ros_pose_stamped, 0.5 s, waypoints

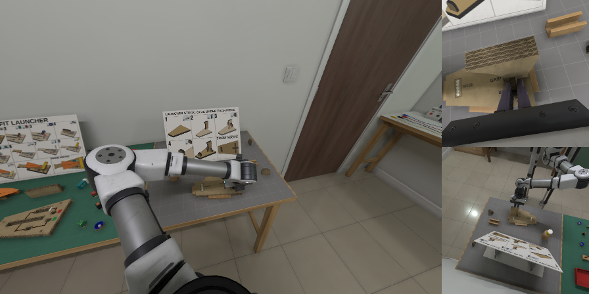R 697 -124 40, 53 6 -85, 11 -99 0, 9. Base. Camera 257 -11 584, 80 -10 -60, -13 -99 0
pose: {position: {x: 0.6972, y: -0.1244, z: 0.0405}, orientation: {x: -0.959, y: -0.054, z: -0.277, w: 0.016}}
gripper: {position: 0.0093}
base: {forward: 0.0000, left: 0.0000, turn_left: 0.000}

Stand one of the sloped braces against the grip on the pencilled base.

pose: {position: {x: 0.6973, y: -0.1254, z: 0.0377}, orientation: {x: -0.958, y: -0.055, z: -0.282, w: 0.015}}
gripper: {position: 0.0373}
